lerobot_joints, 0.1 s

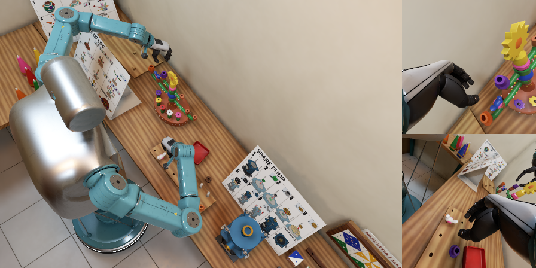R joints 51 42 -72 112 72 -56 -28, 356 -77 138, 0 0 -100, 4 100 0, 31, tips 15 24 124, 21 70 125, 4 70 126. L joints 87 64 -91 102 62 -52 41, 541 320 262, 0 -1 -100, -99 12 0, 29, tips 15 -25 124, 21 -69 126, 4 -69 125. Torso joints 375. Base. Camera 50 -596 1532, 31 34 -89, 85 -53 10
{"right_j1.pos": 50.6, "right_j2.pos": 42.3, "right_j3.pos": -72.3, "right_j4.pos": 112.1, "right_j5.pos": 72.3, "right_j6.pos": -55.5, "right_j7.pos": -27.9, "right_grip.pos": 32, "right_thumb_x.pos": 15.2, "right_thumb_y.pos": 23.8, "right_thumb_z.pos": 124.0, "right_index_x.pos": 21.0, "right_index_y.pos": 69.6, "right_index_z.pos": 125.4, "right_middle_x.pos": 4.1, "right_middle_y.pos": 70.0, "right_middle_z.pos": 125.6, "left_j1.pos": 87.1, "left_j2.pos": 63.9, "left_j3.pos": -91.4, "left_j4.pos": 101.8, "left_j5.pos": 62.5, "left_j6.pos": -52.0, "left_j7.pos": 40.6, "left_grip.pos": 30, "left_thumb_x.pos": 15.1, "left_thumb_y.pos": -25.0, "left_thumb_z.pos": 123.9, "left_index_x.pos": 21.1, "left_index_y.pos": -68.8, "left_index_z.pos": 125.9, "left_middle_x.pos": 3.6, "left_middle_y.pos": -69.0, "left_middle_z.pos": 125.1, "t1.pos": 375.2, "forward.pos": 0.0, "left.pos": 0.0, "turn_left.pos": 0.0}

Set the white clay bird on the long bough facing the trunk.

{"right_j1.pos": 49.1, "right_j2.pos": 37.4, "right_j3.pos": -75.4, "right_j4.pos": 107.9, "right_j5.pos": 73.1, "right_j6.pos": -54.9, "right_j7.pos": -35.9, "right_grip.pos": 32, "right_thumb_x.pos": 15.3, "right_thumb_y.pos": 23.1, "right_thumb_z.pos": 124.1, "right_index_x.pos": 21.0, "right_index_y.pos": 69.8, "right_index_z.pos": 125.4, "right_middle_x.pos": 4.1, "right_middle_y.pos": 70.2, "right_middle_z.pos": 125.6, "left_j1.pos": 87.1, "left_j2.pos": 63.9, "left_j3.pos": -91.4, "left_j4.pos": 101.8, "left_j5.pos": 62.5, "left_j6.pos": -52.0, "left_j7.pos": 40.6, "left_grip.pos": 30, "left_thumb_x.pos": 15.0, "left_thumb_y.pos": -24.9, "left_thumb_z.pos": 123.8, "left_index_x.pos": 21.1, "left_index_y.pos": -68.8, "left_index_z.pos": 125.9, "left_middle_x.pos": 3.6, "left_middle_y.pos": -68.6, "left_middle_z.pos": 125.1, "t1.pos": 375.2, "forward.pos": 0.0, "left.pos": 0.0, "turn_left.pos": 0.0}
